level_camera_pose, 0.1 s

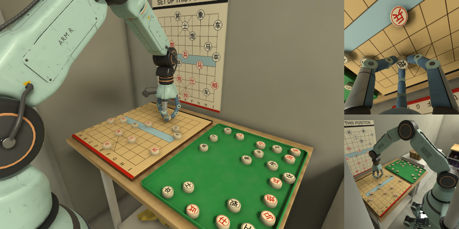R -33 371 768, -1 100 0, 20 0 98, 26, tips 0 -20 146, 20 11 146, -17 10 147. Base. Camera 413, -2 43 90, 100 4 0
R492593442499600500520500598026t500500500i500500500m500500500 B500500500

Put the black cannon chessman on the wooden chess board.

R492595442499600500519500598011t500505498i494497498m506496497
